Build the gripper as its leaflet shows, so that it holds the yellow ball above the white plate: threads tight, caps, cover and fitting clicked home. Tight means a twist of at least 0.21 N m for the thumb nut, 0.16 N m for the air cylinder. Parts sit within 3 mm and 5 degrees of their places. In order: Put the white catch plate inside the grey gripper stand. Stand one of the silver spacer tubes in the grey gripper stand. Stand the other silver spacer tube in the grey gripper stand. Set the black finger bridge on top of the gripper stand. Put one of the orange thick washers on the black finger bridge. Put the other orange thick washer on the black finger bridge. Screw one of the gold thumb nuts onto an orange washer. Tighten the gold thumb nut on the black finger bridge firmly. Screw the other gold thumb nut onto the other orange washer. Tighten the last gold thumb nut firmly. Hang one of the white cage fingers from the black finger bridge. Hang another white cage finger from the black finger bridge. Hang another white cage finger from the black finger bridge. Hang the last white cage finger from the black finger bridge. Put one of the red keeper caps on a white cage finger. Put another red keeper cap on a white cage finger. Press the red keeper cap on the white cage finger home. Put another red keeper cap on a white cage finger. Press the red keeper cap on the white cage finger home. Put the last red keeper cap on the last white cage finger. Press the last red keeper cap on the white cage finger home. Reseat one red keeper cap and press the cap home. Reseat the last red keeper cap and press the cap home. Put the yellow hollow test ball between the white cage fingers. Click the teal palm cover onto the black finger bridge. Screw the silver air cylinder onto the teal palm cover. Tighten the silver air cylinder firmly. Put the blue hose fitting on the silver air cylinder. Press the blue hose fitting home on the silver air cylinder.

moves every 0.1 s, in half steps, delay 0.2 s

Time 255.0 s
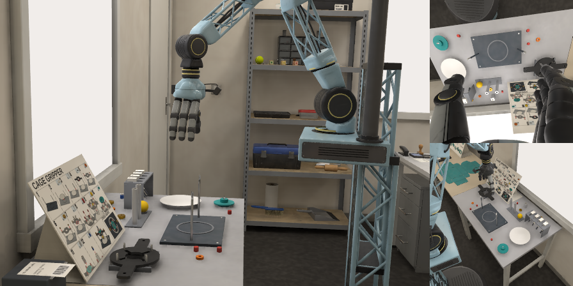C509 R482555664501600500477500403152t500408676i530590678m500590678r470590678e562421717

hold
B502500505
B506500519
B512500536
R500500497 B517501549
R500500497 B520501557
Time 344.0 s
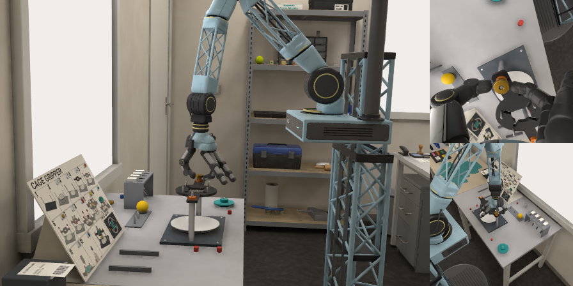C509 R490604699500600501584500446030t500472657i530625657m500525660r470625656e518424723

Rt500498500m500499500
Rt500504498i500498502m500490496r500496504
Rt500510495i500494505m500481490r500493506
Rt500515492i500491508m500475485r500493506
Ri500492506r500492506
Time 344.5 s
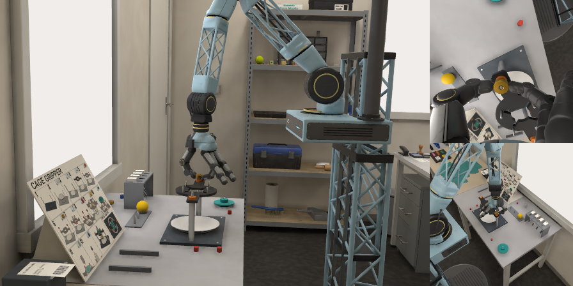C509 R490604699500600501584500446024t500474657i530624658m500522660r470624658e518424723

Rt500516493i500492506m500474486r500492506
Ri500509492r500508493
Ri500512490r500511490
R500498500
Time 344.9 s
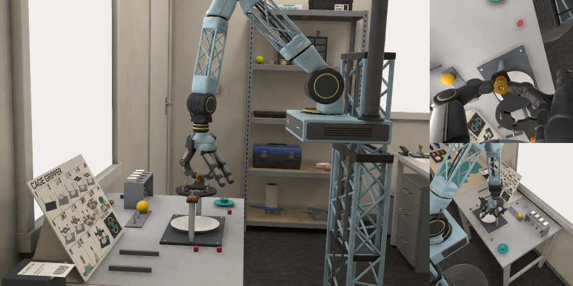C509 R490604699500600501584500446022t500475657i530614666m500521659r470614665e517424723

hold
Rr500502499
Rr500500501
Rr500500501
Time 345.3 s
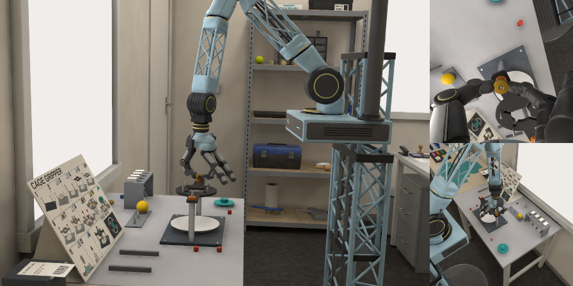C509 R490604699500600500584500446022t500476657i530626656m500521659r470626655e518424723

hold
hold
hold
R500498500500534500500
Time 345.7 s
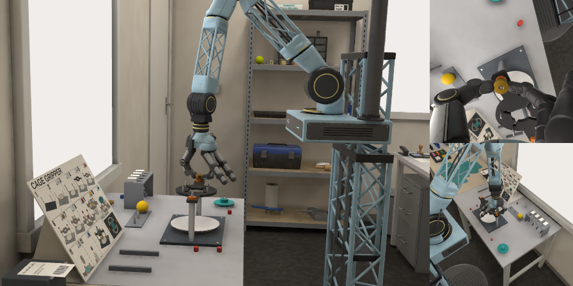C509 R490604699500600500584500446022t500476657i530626656m500521659r470625657e518424723

R498498501500570500500
R498498501500596500500
R498498501500608500500
R498498501500614500500
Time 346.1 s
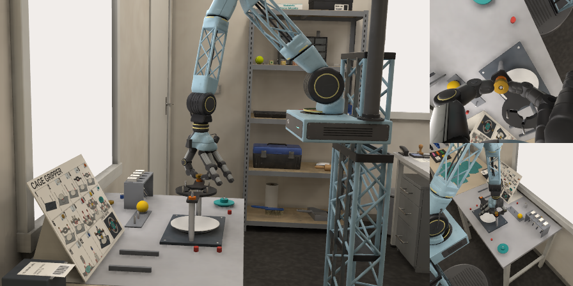C509 R490604699500600500561500421022t500476657i530626656m500521660r470624657e518423718

R500498500500616500500
R500498500500616500500
R498500501500616500500
R500500500500614500500
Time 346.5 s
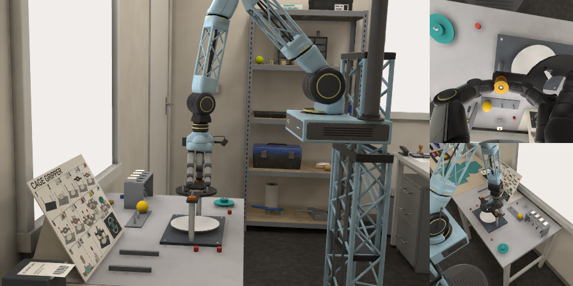C509 R490604700501600500480500402022t500475657i530626656m500521660r470624657e520423710

R501498502500614500500
R501498502500614500500
R501498502500616500500
R501500502500616500500
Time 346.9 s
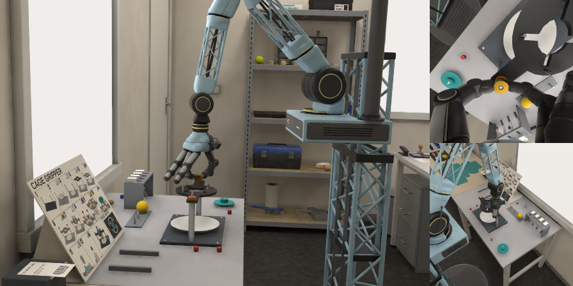C509 R490604700501600500413500451022t500475657i530626656m500521660r470624657e521423703

R501500502500614500500
R500498500498614501500
R500498500498614501500e511504456
R500500500500614500500
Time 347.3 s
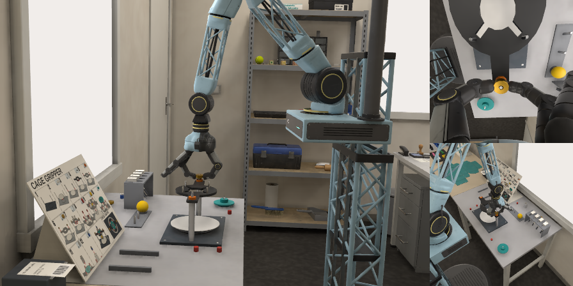C509 R490604700500600500406500535022t500475657i530626656m500521660r470624657e523423696

R502500499500614500500
R502498499500612500500
R502500499500610500500
R502500499500606500500
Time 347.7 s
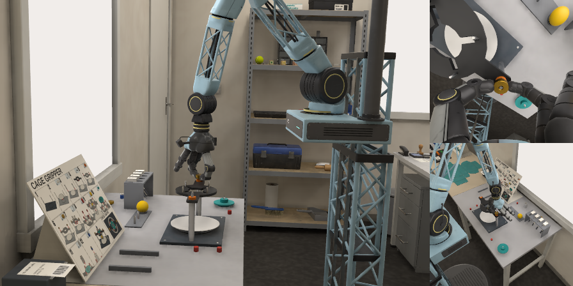C509 R490604700499600499466500594022t500475657i530626656m500521660r470624657e526425685

R500498500500602500500
R500500500500598500500
R500500500500594500500
R500500500500592500500
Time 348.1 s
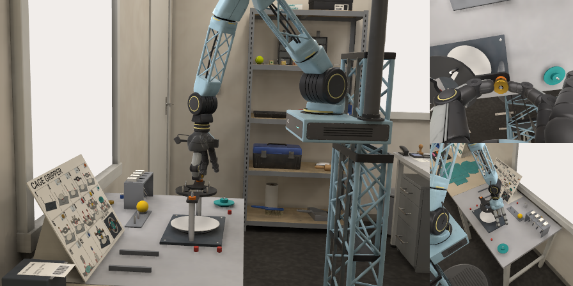C509 R490604699500600500543500590022t500475657i530626656m500521660r470624657e529428672

R500500500500590500500
R500500500500590500500
R500500500500588500500
R500500500500586500500e516522455
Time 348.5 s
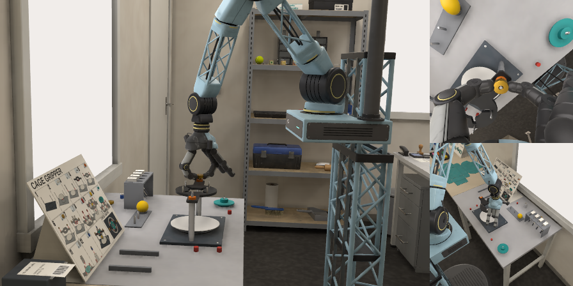C509 R490604699500600500590500543022t500475657i530626656m500521660r470624657e531432662

R500500500500586500500
R500500500500584500500
R498500501500580500500
R500500500500554500500
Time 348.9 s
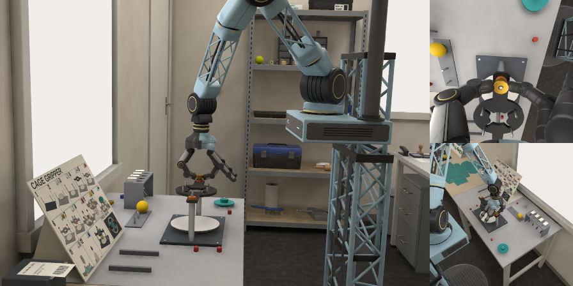C509 R490604699500600500598500479022t500475657i530626656m500521660r470624657e534437654

hold
hold
hold
Rt500510496m500483492
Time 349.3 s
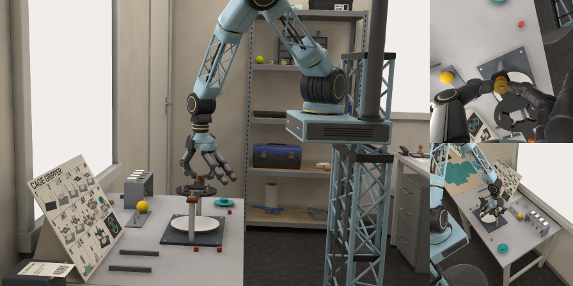C509 R490604699500600501586500449022t500475657i530626656m500521660r470624657e535438652

Rt500502499m500496499r500501500
Rt500499500m500499500
Rm500500499
Rt500499500
Rm500500499
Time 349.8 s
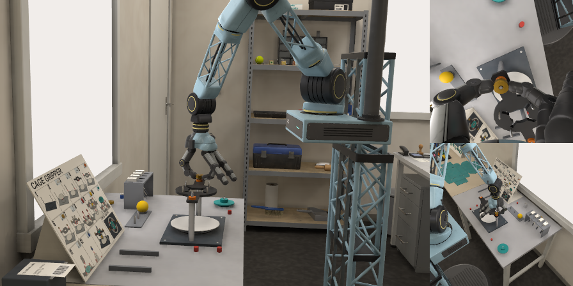C509 R490604699500600501586500450026t500473658i530626656m500523660r470625657e535438652

Rt500496500m500503500
Rt500494500i500499501m500507500
Rt500493500m500507500
Rt500498500m500504500
Rt500501500m500501500
Rm500499500
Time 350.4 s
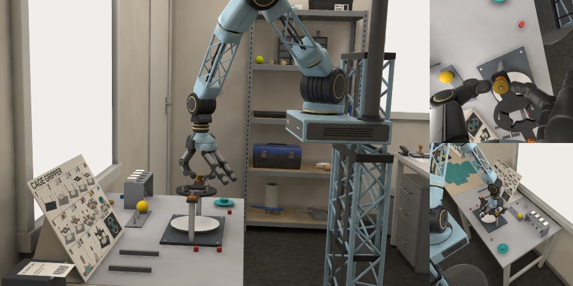C509 R490604699500600501587500450038t500468658i530625656m500529660r470625657e535438652

hold
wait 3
R500498500501488502500
R501498502501458502500e497492510
R501500502500430500500
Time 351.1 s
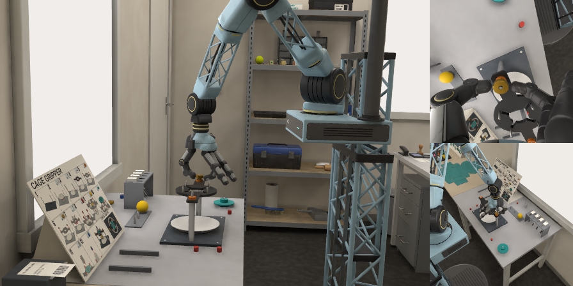C509 R490604699500600501588500453036t500469658i530625657m500529660r470625657e535438652

R500500503500418500500
R498500501500416500500
R502498499500414500500
R502500499502412499500e491482535
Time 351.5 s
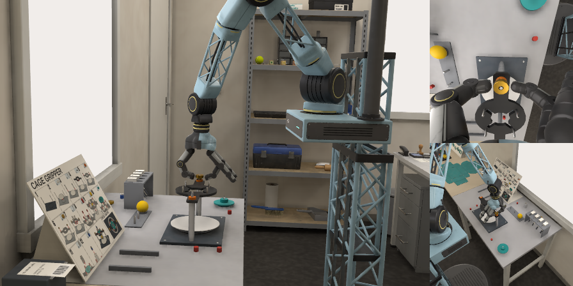C509 R490604699499600501600501507036t500469658i530625657m500529660r470625657e533434658

R501498502502412499500
R500498503500410500500e489482544
R500498503500410500500
R501500502500408500500
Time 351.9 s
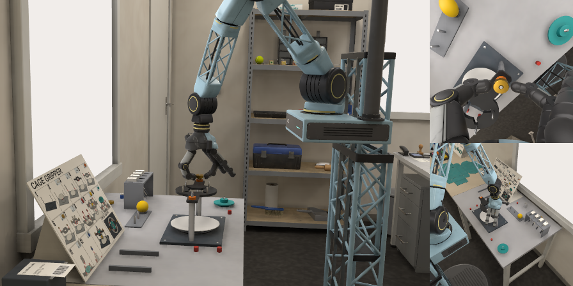C509 R490604699499600501574500567036t500469658i530625657m500529660r470625657e530430667

R503500500500406500500
R500500503500404500500
R500500503499398498500
R500500500500394497500
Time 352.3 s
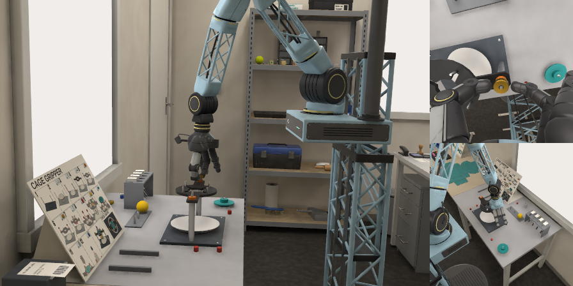C509 R490604700499600500512500599036t500469658i530625657m500529660r470625657e527426679

R498498501500390500500
R498498501500388500500
R500500503500386500500
R498500501500386500500
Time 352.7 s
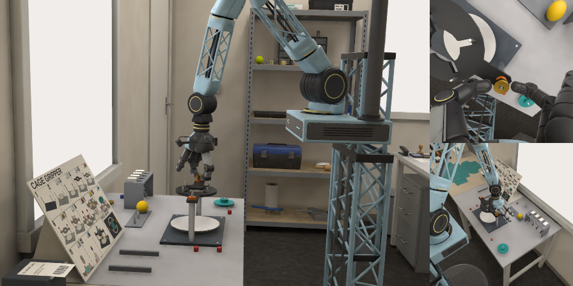C509 R490604700500600500436500577036t500469658i530625657m500529660r470625657e524424690

R498500501500386500500
R498498501500386500500
R499500498502386499500
R499500498502386499500
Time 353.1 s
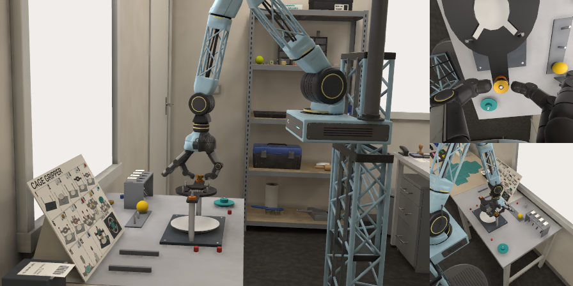C509 R490604700500600499400500501036t500469658i530625657m500529660r470625657e522423700

R499500498500388500500
R498500501500388500500
R500500500500386500500e494500528
R500500497502386499500
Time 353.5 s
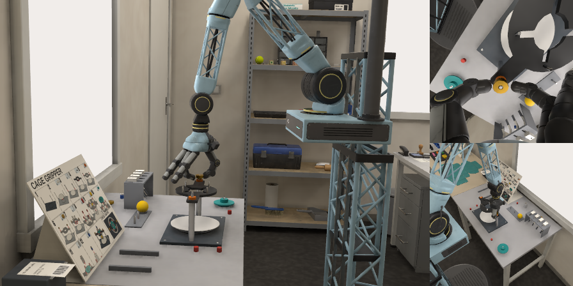C509 R489604700500600500434500425036t500469658i530625657m500529660r470625657e521423706

R500500500502386499500
R500500500500388500500
R500500500500402500500
R502500499500420500500
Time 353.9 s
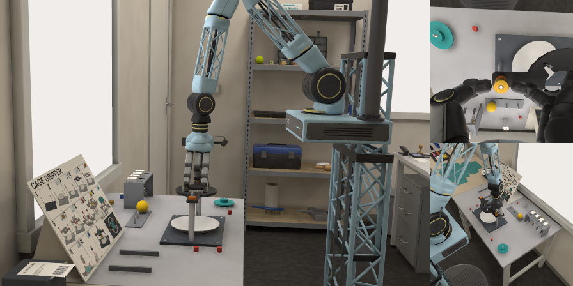C509 R489604700501600501514501401036t500469658i530625657m500529660r470625657e519423713

R500500497500454500500
R500500500500484500500
hold
hold
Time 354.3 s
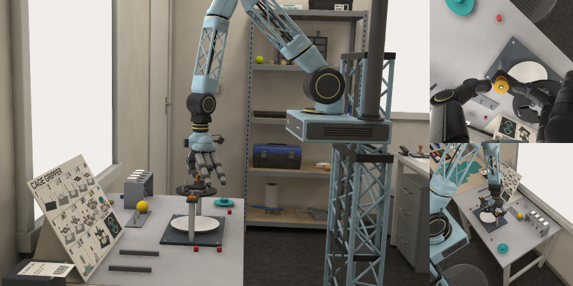C509 R489604699500600501551501414036t500469658i530625657m500529660r470625657e518423716

Rt500501500m500498500
Rt500505500m500495500
Rt500508500m500492500
Rt500509500m500495500
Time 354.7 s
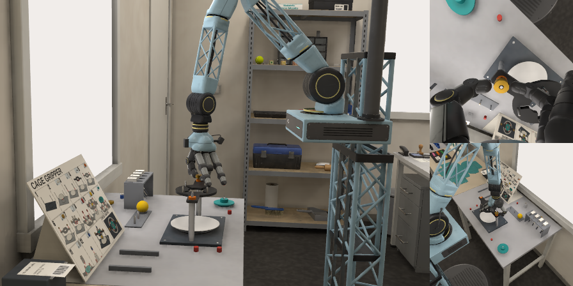C509 R489604699500600501550501413033t500470658i530625657m500527660r470625657e518423716

Rt500503500m500499500
Rt500500498i500499501m500495497r500499501
Rt500506496i500496504m500484492r500495504
Rt500512493i500492507m500475486r500493506
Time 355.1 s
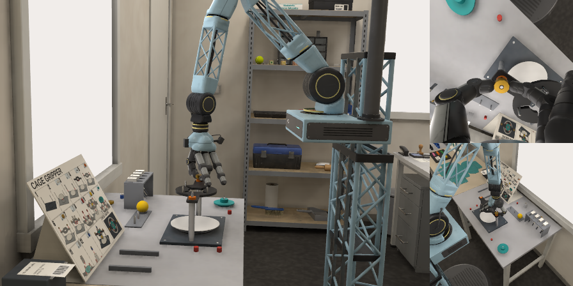C509 R489604700500600501550501413025t500475658i530625657m500524660r470625657e519423717

Rt500514492i500491507m500475485r500493506
Rt500516492i500492507m500474486r500492506
Ri500492506r500492506
Ri500492505r500492506
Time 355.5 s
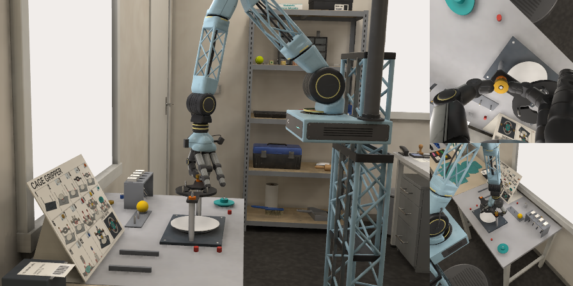C509 R489604699500600501550501413022t500475657i530615665m500521659r470616664e518424716

Ri500492505r500492505
Ri500493504r500492505
Rt500514493i500492504m500475487
Ri500493504m500476487r500493504
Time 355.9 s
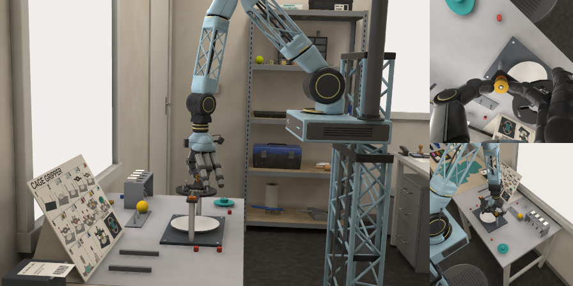C509 R489604699500600501550500413022t500476657i530606671m500521659r470608670e518423717

Ri500494503
Ri500495502
Rt500513493i500512493m500477487r500510493
Ri500516491r500515490
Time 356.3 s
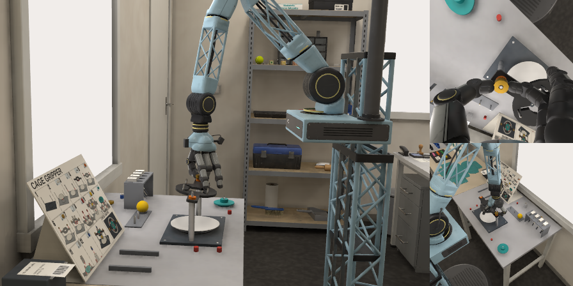C509 R489604699500600500550500413022t500475657i530598675m500521659r470605671e518424717

Ri500515490r500515489
Ri500515489r500514488
Ri500514489r500510491
Rr500505496
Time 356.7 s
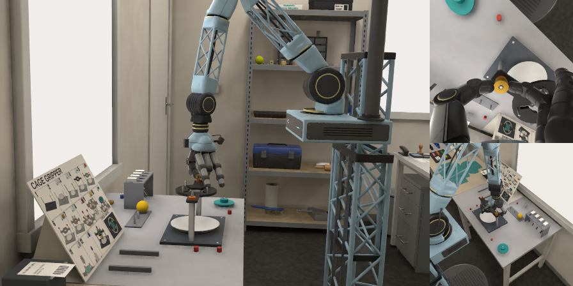C509 R489604699500600501550500413022t500475657i530616664m500521659r470621660e518424717

hold
Ri500502498r500498502
hold
hold
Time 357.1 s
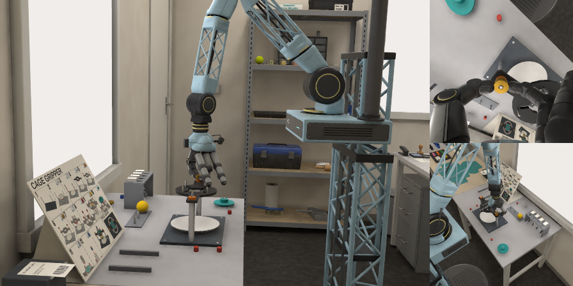C509 R489604699500600501550501413022t500475657i530626656m500521659r470625656e518423716

R500498503500534500500
R500498503500570500500
R500498503500594500500
R500498503500608500500
R500498503498616501500
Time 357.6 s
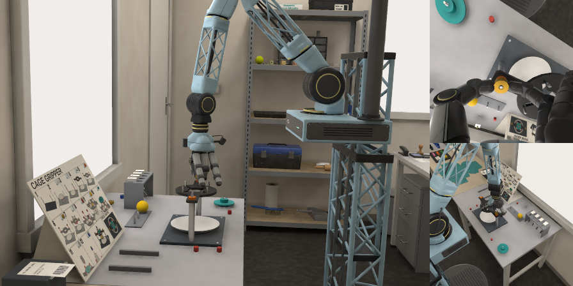C509 R489604699501600501519501402022t500476657i530625657m500521659r470625657e519423713

R500498503498616501500
R501498502500616500500
R501498502499616498500
R501498502500614500500
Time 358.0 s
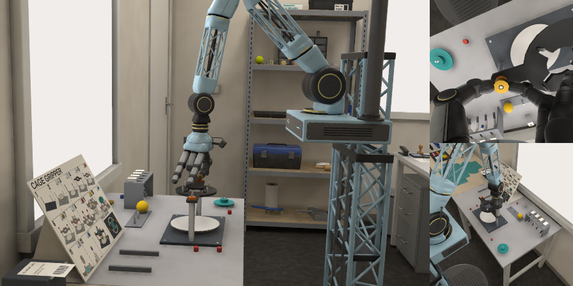C509 R489604700500600500439500421022t500475657i530625657m500521659r470625657e520423706

R502498503500614500500
R503498500500614500500
R503500500498614501500
R503498500498614501500e511502456
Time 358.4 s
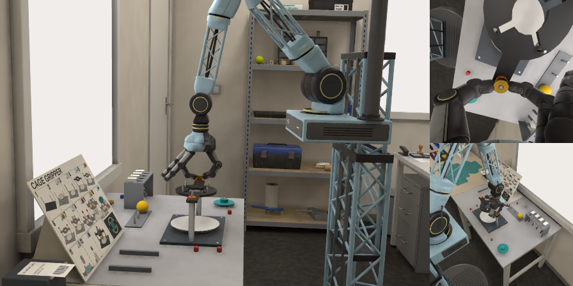C509 R490604700500600500400500496022t500475657i530625657m500521659r470625657e522423699

R503498500500614500500
R502500499500612500500
R502498499500612500500
R502498499500612500500
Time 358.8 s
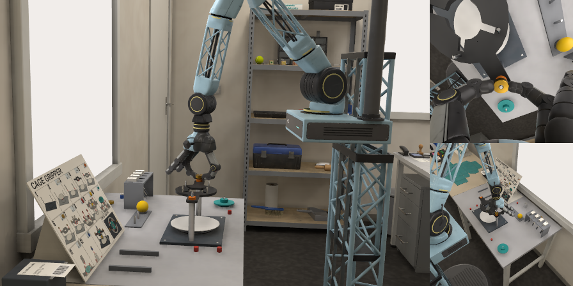C509 R490604700500600499432500573022t500475657i530625657m500521659r470625657e524424689

R502500499500610500500
R502498499500604500500
R500498500500598500500
R500500500500594500500
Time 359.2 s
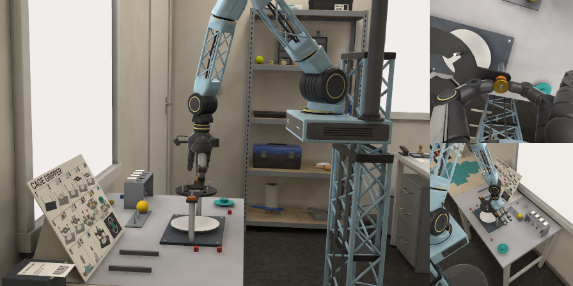C509 R490604700500600500508500600022t500475657i530625657m500521659r470625657e527427677

R499498498500592500500
R499498498500590500500
R500500500501590502500
R498498501501588502500
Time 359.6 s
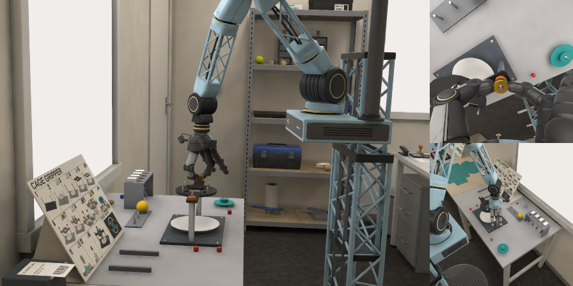C509 R490604699500600500571500571022t500475657i530625657m500521659r470625657e530431666

R498498501498588501500
R498500501498586501500
R498498501500584500500e512522460
R498498501500584500500
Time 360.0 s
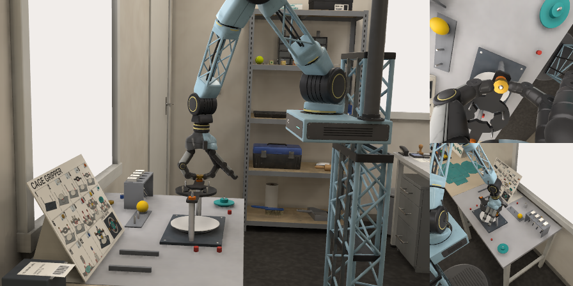C509 R490604699499600500599500512022t500475657i530625657m500521659r470625657e533435658

R498498501500580500500
R500498503500556500500
R500498503500524500500
hold
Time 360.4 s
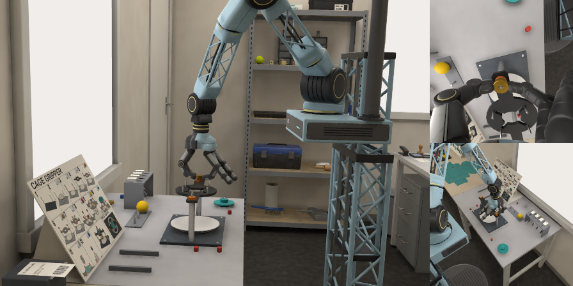C509 R490604699500600501589500454022t500475657i530625657m500521659r470625657e535439651

hold
Rt500509496m500484493
Rt500502499i500501500m500496499
Rt500499500i500501500m500499500
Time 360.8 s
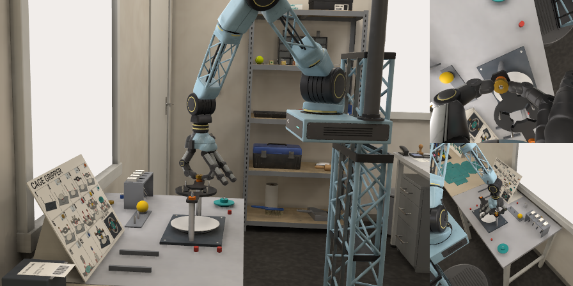C509 R490604699500600501586500449022t500475657i530625657m500521660r470625657e535439651

Rm500500499
Rt500499499
Ri500499501m500500499
Rt500496500m500502500
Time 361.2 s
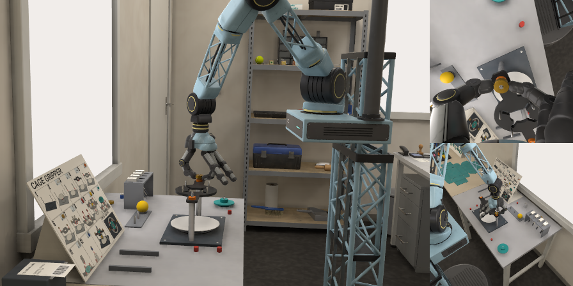C509 R490604699500600501586500449026t500473657i530625657m500524660r470625657e535439651

Rt500494501m500505500
Rt500495501m500506500
Rt500498501m500504500
Rm500501500
hold
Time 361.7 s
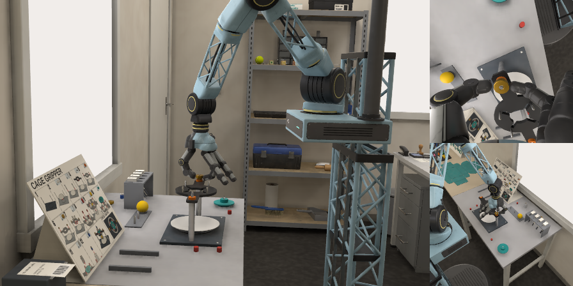C509 R490604699500600501586500450036t500469658i530625657m500529660r470625657e534438651

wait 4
R502500499500490500500e503502498
R502500499500460500500e499494508
R502500499500432500500
R500500500500418500500
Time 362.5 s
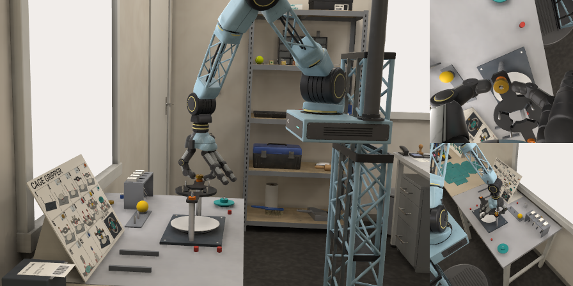C509 R490604699500600501589500455037t500469658i530625657m500529660r470625657e535438652

R501500502500414500500
R501498502500412500500e491480535
R501498502500414500500
R501500502500414500500
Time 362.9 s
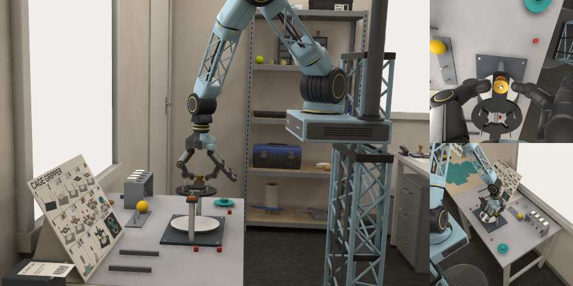C509 R490604699500600500599500515037t500469658i530625657m500529660r470625657e532434659

R500500500500414500500
R500500503500412500500
R501498502500410500500
R501498502500406500500
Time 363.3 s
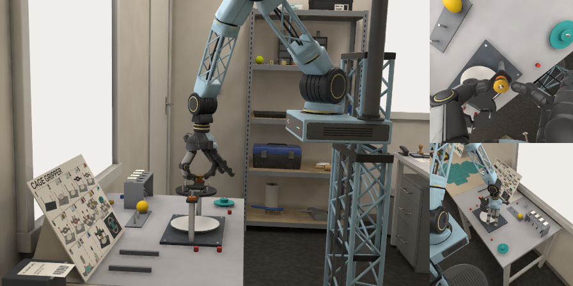C509 R490604699499600500570500572037t500469658i530625657m500529660r470625657e530429669

R500500503500404500500e488486547
R498500501500400500500
R500500500500398500500
R500498503500394500500
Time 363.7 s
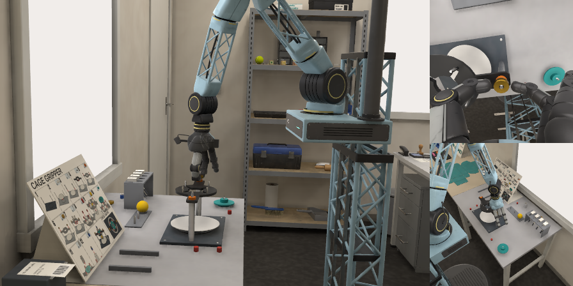C509 R490604699499600500506500600037t500469658i530625657m500529660r470625657e527426679

R500500503500388500500
R498500501500384500500
R498500501502384499500
R498498501502384499500
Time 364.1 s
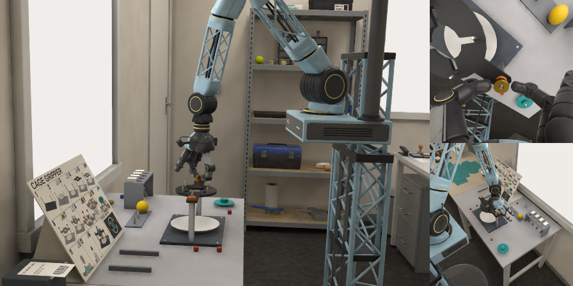C509 R490604700499600499431500572037t500469658i530625657m500529660r470625657e524424692

R499500498500384500500
R498500501500386500500
R498500501500386500500
R499498498500384500500
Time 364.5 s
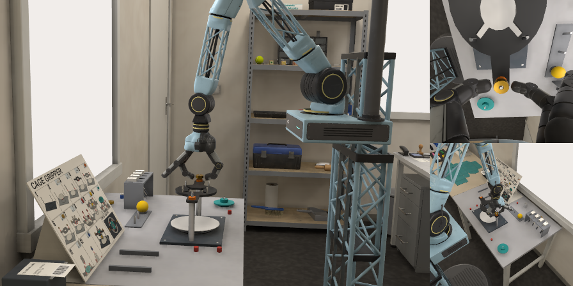C509 R490604700500600500400500493037t500469658i530625657m500529660r470625657e522423700

R500500500502384499500
R498500501502386499500
R499500498500386500500
R500500500500384500500
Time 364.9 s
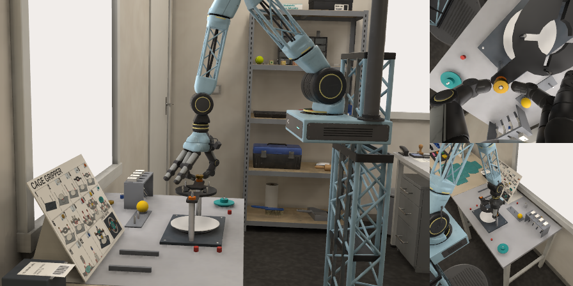C509 R490604700500600500441501419037t500469658i530625657m500529660r470625657e520423707

R502500499500384500500e492502529
R500500497502386499500
R500500497502386499500
R500500500500394500500
